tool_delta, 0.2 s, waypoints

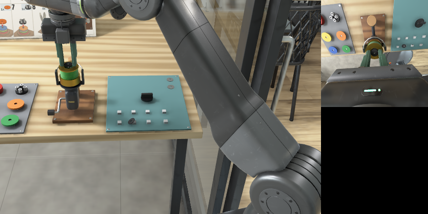R -237 551 933, 0 100 0, 100 0 9, 23. Base. Camera 734, 3 60 80, 100 -4 0

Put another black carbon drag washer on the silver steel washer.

R500500504500500499510 B500500500
